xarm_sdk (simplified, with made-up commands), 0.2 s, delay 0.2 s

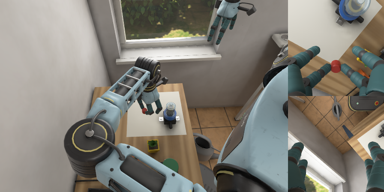R 349 -398 1115, 0 0 -100, 0 100 0, 112, tips 19 -66 131, 19 66 131, -19 66 131, -19 -66 131. L 431 0 943, 0 0 -100, -96 28 0, 56, tips 19 36 131, 19 -36 131, -19 -16 129, -19 16 129. Base. Camera 164 316 1555, 41 -45 -79, -78 -63 -4
right.set_servo_cartesian([349.1, -398.0, 1114.6, 180.0, -0.1, -180.0])
right.set_gripper_position(850)
right.move_thumb(18.6, -65.8, 131.2)
right.move_index(18.6, 65.7, 131.2)
right.move_middle(-18.6, 65.7, 131.2)
right.move_ring(-18.6, -65.7, 131.2)
left.set_servo_cartesian([430.6, 0.1, 942.8, -179.8, 0.3, -106.0])
left.set_gripper_position(428)
left.move_thumb(18.8, 36.3, 131.2)
left.move_index(18.6, -36.2, 130.6)
left.move_middle(-18.6, -15.8, 128.7)
left.move_ring(-18.6, 15.9, 128.7)
base.move(0.0, 0.0, 0.0)

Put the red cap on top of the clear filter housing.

right.set_servo_cartesian([349.1, -398.2, 1114.4, 180.0, -0.1, -180.0])
left.set_servo_cartesian([377.3, -83.6, 965.7, -180.1, -0.1, -106.6])
left.set_gripper_position(434)
left.move_index(18.6, -36.4, 130.6)
left.move_middle(-18.6, -2.9, 123.9)
left.move_ring(-18.6, 2.8, 123.7)
base.move(-0.1, 0.0, 0.0)
